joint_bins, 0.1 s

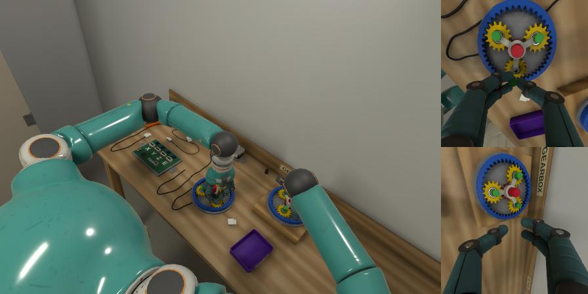R joints 111 92 -71 123 74 -75 61, 557 -285 143, 55 -5 -84, 84 3 55, 21, tips 0 -19 146, 12 19 146, -12 19 147. L joints 114 33 -68 99 -90 96 61, 439 -47 63, 0 0 -100, 86 -51 0, 4, tips 0 11 145, 12 -10 146, -12 -10 146. Torso joints 365. Base. Camera 11 -365 782, 58 45 -68, 67 -73 9

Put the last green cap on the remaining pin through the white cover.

128 128 128 128 128 128 128 42 128 128 128 128 128 128 128 128 128 127 129 128 127 127 127 126 0 128 128 128 128 128 128 128 128 128 128 128 128 128
